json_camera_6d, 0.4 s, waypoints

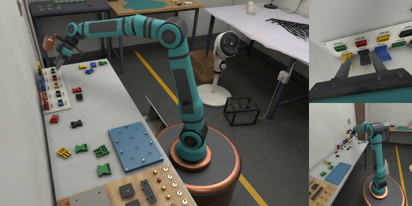R -550 -216 1396, -58 77 27, 41 56 -72, 58. Base. Camera 1632, 4 -80 -60
{"arm": {"position": [-0.550, -0.216, 1.396], "rotation": [0.703, 0.306, 0.642, 0.411, 0.561, -0.718], "gripper": 0.058}, "base": [0.000, 0.000, 0.000]}

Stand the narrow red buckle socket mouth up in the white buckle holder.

{"arm": {"position": [-0.458, -0.140, 1.348], "rotation": [0.918, -0.232, 0.322, 0.397, 0.560, -0.727], "gripper": 0.047}, "base": [0.000, 0.000, 0.000]}
